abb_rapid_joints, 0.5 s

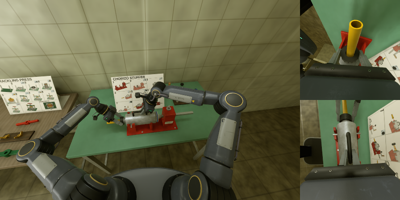R joints 18 59 66 94 121 -61 -34, 481 36 177, 7 43 -90, 99 11 13, 13. L joints 60 78 86 93 -56 80 -49, 465 187 102, -12 -66 -74, 97 10 -24, 55. Torso joints 536. Base. Head -2 46. Camera 54 -1 731, 69 -2 -72, -3 -100 0
T_ROB_R: MoveAbsJ [17.5,58.7,66.4,94.4,120.5,-61.1,-34.1], vmax, fine, tool0;
T_ROB_R: g_MoveTo 12.5;
T_ROB_L: MoveAbsJ [60.2,77.7,85.9,93.0,-56.0,80.3,-48.8], vmax, fine, tool0;
T_ROB_L: g_MoveTo 55.4;
Set_torso [536.5];
Set_base [0.0,0.0,0.0];
Set_head [-1.8,46.0];

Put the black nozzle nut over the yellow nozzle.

T_ROB_R: MoveAbsJ [17.6,58.9,66.2,94.6,120.3,-60.8,-34.2], vmax, fine, tool0;
T_ROB_R: g_MoveTo 0.3;
T_ROB_L: MoveAbsJ [65.4,77.8,88.2,103.3,-65.1,70.2,-51.4], vmax, fine, tool0;
T_ROB_L: g_MoveTo 45.8;
Set_torso [537.3];
